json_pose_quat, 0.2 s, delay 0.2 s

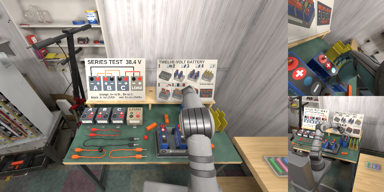R 568 -114 106, 0 1 -100, 13 -99 0, 46, tips 13 10 105, 18 68 106, 4 68 105. Base. Camera 24 169 689, 75 9 -65, 12 -99 0
{"arm": {"position": [0.568, -0.114, 0.106], "rotation": [0.002, -0.998, -0.066, -0.002], "gripper": 0.046, "thumb": [0.013, 0.010, 0.105], "index": [0.018, 0.068, 0.106], "middle": [0.004, 0.068, 0.105]}, "base": [0.000, 0.000, 0.000]}

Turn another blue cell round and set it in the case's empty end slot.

{"arm": {"position": [0.568, -0.113, 0.101], "gripper": 0.043, "thumb": [0.013, 0.013, 0.105], "index": [0.017, 0.065, 0.106], "middle": [0.003, 0.065, 0.105]}}
